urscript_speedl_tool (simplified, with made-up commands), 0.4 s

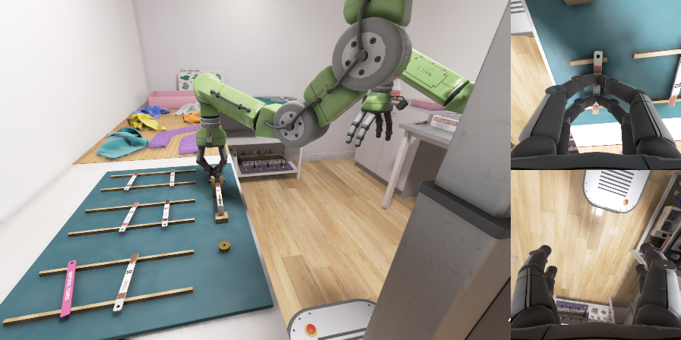R 386 234 738, 0 100 0, -89 0 -46, 126, tips 18 -74 147, 18 74 147, -18 74 147, -18 -74 147. L -133 337 686, 0 100 0, -100 0 -8, 0, tips 18 7 145, 18 -6 145, -18 -7 145, -18 9 146. Base. Camera 370, 1 44 90, 100 -2 0

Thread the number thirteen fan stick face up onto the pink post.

right: speedl(in_tool([0.000, 0.000, 0.000, 0.00, 0.00, 0.00]), a=5)
right: rq_move(0)
right: set_thumb([0.000, 0.000, 0.000])
right: set_index([0.000, 0.000, 0.000])
right: set_middle([0.000, 0.000, 0.000])
right: set_ring([0.000, 0.000, 0.000])
left: speedl(in_tool([0.079, 0.042, -0.070, 0.00, -0.01, -0.05]), a=5)
left: rq_move(255)
left: set_thumb([0.000, -0.008, -0.002])
left: set_index([0.000, 0.012, -0.007])
left: set_middle([0.000, 0.012, -0.006])
left: set_ring([0.000, -0.013, -0.007])
set_base([0.000, 0.000, 0.000])
